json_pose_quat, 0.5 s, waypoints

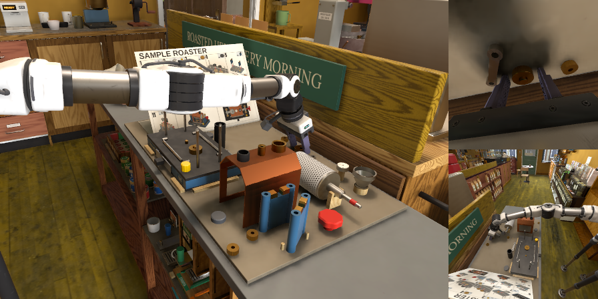R 983 260 29, 37 11 -92, -28 96 1, 50. Base. Camera 522 -588 494, 22 86 -46, 97 -24 2
{"arm": {"position": [0.983, 0.260, 0.029], "rotation": [0.193, -0.138, 0.971, 0.031], "gripper": 0.050}, "base": [0.000, 0.000, 0.000]}

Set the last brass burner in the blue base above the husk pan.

{"arm": {"position": [0.984, 0.260, 0.028], "rotation": [0.194, -0.138, 0.971, 0.031], "gripper": 0.010}}
